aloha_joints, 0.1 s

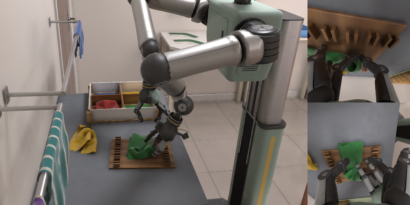R joints 106 10 -127 118 -52 -2 19, 387 -44 108, 0 1 -100, -99 11 0, 44, tips 0 -32 145, 23 101 131, 0 30 146, -23 103 129. L joints 84 11 -131 125 -71 -54 116, 385 98 35, 47 0 -88, 1 100 0, 1, tips 0 10 146, 23 -81 144, 0 -8 148, -23 -78 145. Torso joints 802. Base. Camera 571 1188 800, -15 -89 -44, -99 15 3
[1.461, 0.199, -2.280, 2.177, -1.231, -0.947, 2.021, 0.00, 0.000, 0.010, 0.146, 0.023, -0.081, 0.144, 0.000, -0.008, 0.148, -0.023, -0.078, 0.145, 1.845, 0.167, -2.225, 2.063, -0.907, -0.028, 0.331, 0.35, 0.000, -0.032, 0.145, 0.023, 0.101, 0.131, 0.000, 0.030, 0.146, -0.023, 0.103, 0.129, 0.802, 0.000, 0.000, 0.000]

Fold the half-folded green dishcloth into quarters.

[1.472, 0.323, -2.249, 2.209, -1.116, -0.926, 1.749, 0.00, 0.000, 0.001, 0.143, 0.023, -0.080, 0.144, 0.000, 0.003, 0.143, -0.023, -0.079, 0.144, 1.842, 0.165, -2.226, 2.060, -0.906, -0.031, 0.331, 0.35, 0.000, -0.032, 0.145, 0.023, 0.103, 0.129, 0.000, 0.030, 0.147, -0.023, 0.103, 0.129, 0.803, 0.000, 0.000, 0.000]
